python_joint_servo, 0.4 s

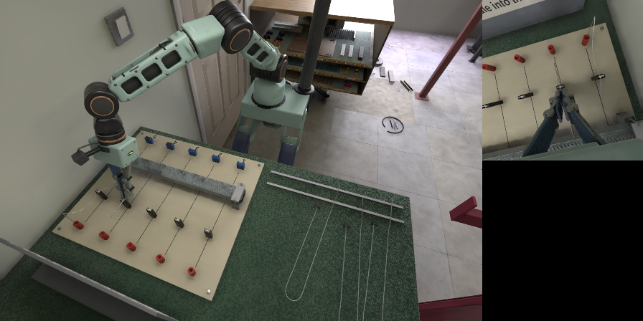R joints 7 44 -32 68 34 61 138, 660 -248 56, 29 0 -96, 1 -100 0, 3. Torso joints 236. Base. Camera 873 201 644, -58 -23 -78, -35 94 -2
arm.servo_j([0.114, 0.767, -0.560, 1.186, 0.592, 1.064, 2.407])
arm.gripper.move(0.003)
torso.move(0.236)
base.move(0.000, 0.000, 0.000)

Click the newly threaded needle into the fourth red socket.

arm.servo_j([0.112, 0.760, -0.562, 1.188, 0.590, 1.069, 2.407])
arm.gripper.move(0.013)
